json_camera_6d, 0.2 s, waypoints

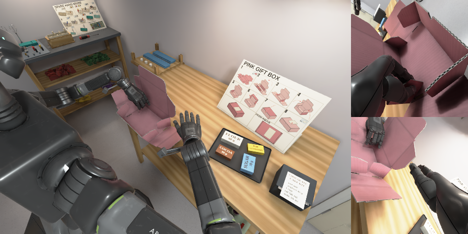R 47 85 727, 7 36 93, -9 -93 37, 29, tips 55 104 74, 27 143 97, 4 153 102, -17 142 101, -40 123 85. L -207 -56 990, 17 56 81, -74 -47 48, 0, tips 15 -38 123, 21 -51 126, 4 -48 123, -12 -44 120, -28 -88 110. Base. Camera 1530, 0 -70 -72
{"right": {"position": [0.047, 0.085, 0.727], "rotation": [-0.994, 0.108, 0.031, -0.089, -0.926, 0.366], "gripper": 0.029, "thumb": [0.055, 0.104, 0.074], "index": [0.027, 0.143, 0.097], "middle": [0.004, 0.153, 0.102], "ring": [-0.017, 0.142, 0.101], "little": [-0.040, 0.123, 0.085]}, "left": {"position": [-0.207, -0.056, 0.990], "rotation": [-0.651, 0.681, -0.335, -0.740, -0.474, 0.476], "gripper": 0.000, "thumb": [0.015, -0.038, 0.123], "index": [0.021, -0.051, 0.126], "middle": [0.004, -0.048, 0.123], "ring": [-0.012, -0.044, 0.120], "little": [-0.028, -0.088, 0.110]}, "base": [0.000, 0.000, 0.000]}

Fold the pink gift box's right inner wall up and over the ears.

{"right": {"position": [0.034, 0.090, 0.724], "rotation": [-0.989, 0.146, -0.032, -0.146, -0.897, 0.417], "gripper": 0.030, "thumb": [0.055, 0.104, 0.074], "index": [0.028, 0.143, 0.097], "middle": [0.004, 0.153, 0.102], "ring": [-0.018, 0.145, 0.097], "little": [-0.040, 0.123, 0.085]}, "left": {"position": [-0.208, -0.050, 0.995], "rotation": [-0.661, 0.669, -0.341, -0.735, -0.482, 0.477], "gripper": 0.000, "thumb": [0.012, -0.068, 0.109], "index": [0.018, -0.026, 0.113], "middle": [0.005, -0.044, 0.121], "ring": [-0.012, -0.044, 0.119], "little": [-0.028, -0.089, 0.110]}, "base": [0.000, 0.000, -0.001]}
